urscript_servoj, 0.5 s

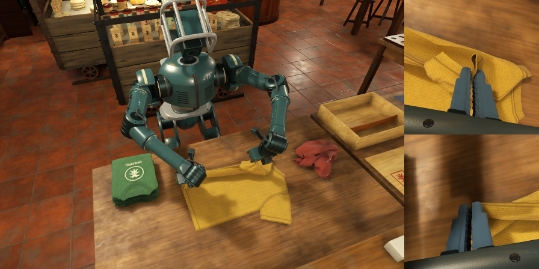R joints 100 17 -116 58 -45 109 -142, 461 -146 858, -65 1 -76, 1 100 0, 4. L joints 106 14 -116 53 -48 106 -145, 505 137 898, -47 -1 -88, 0 100 0, 5. Torso joints 263. Base. Camera 1102 -277 1691, -70 22 -68, 32 95 -2
servoj([1.7404, 0.3007, -2.0217, 1.0075, -0.7896, 1.9060, -2.4856]) # right
rq_move(245) # right
servoj([1.8482, 0.2510, -2.0304, 0.9324, -0.8405, 1.8419, -2.5308]) # left
rq_move(243) # left
set_torso([0.263])
set_base([0.000, 0.000, 0.0000])

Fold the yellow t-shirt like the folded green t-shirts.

servoj([1.7480, 0.3544, -2.0145, 1.1260, -0.7677, 1.8891, -2.4255]) # right
rq_move(240) # right
servoj([1.8713, 0.3228, -2.0057, 1.0942, -0.7823, 1.8717, -2.4332]) # left
rq_move(239) # left
